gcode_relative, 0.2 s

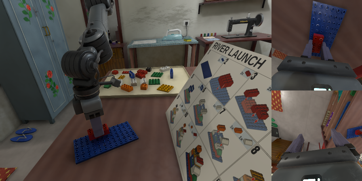R 280 -146 213, 0 0 -100, 0 100 0, 94. L 413 162 44, -1 0 -100, 100 7 -1, 30. Base. Camera 809 172 351, -85 28 -45, 35 93 -9

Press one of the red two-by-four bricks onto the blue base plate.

T2 G91 G1 X1.1 Y-1.0 Z-5.6 A0.0 B0.0 C0.0 S19.0
